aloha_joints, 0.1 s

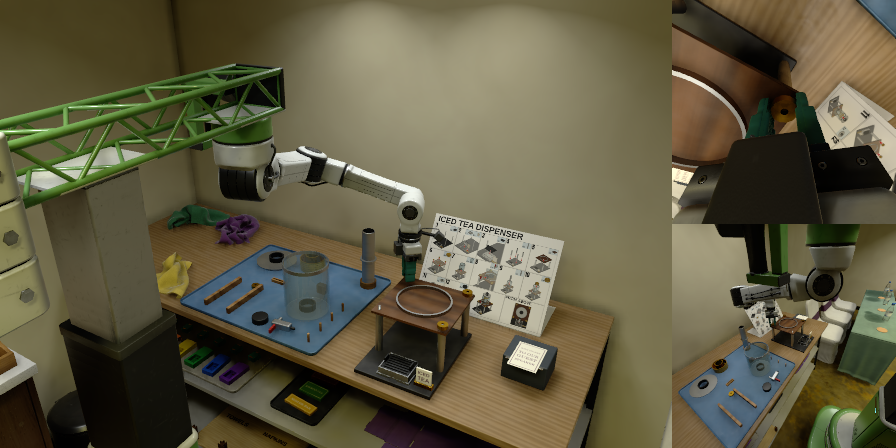R joints -15 78 107 83 -80 -72 159, 761 -244 171, 0 0 -100, 77 64 0, 28. Torso joints 611. Base. Camera -685 -869 1073, 77 47 -42, 51 -86 -2
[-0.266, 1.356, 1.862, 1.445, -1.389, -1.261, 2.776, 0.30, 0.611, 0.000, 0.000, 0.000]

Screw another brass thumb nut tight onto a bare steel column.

[-0.266, 1.354, 1.862, 1.443, -1.387, -1.260, 2.769, 0.46, 0.611, 0.000, 0.000, 0.000]
